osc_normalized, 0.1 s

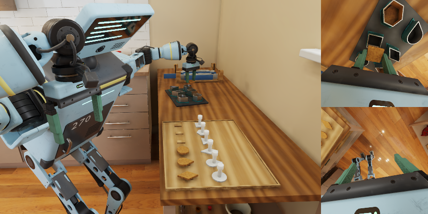R 378 -261 296, 0 0 -100, 0 -100 0, 110. L 239 771 113, -1 1 -100, -47 -88 0, 43. Base. Camera 784 -570 549, -46 79 -40, 87 50 -2

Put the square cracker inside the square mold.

[0.000, 0.000, 0.000, 0.000, 0.000, 0.000, -1.00, -0.003, 0.004, -0.014, 0.000, 0.000, 0.000, 0.24, 0.000, 0.000, 0.000]
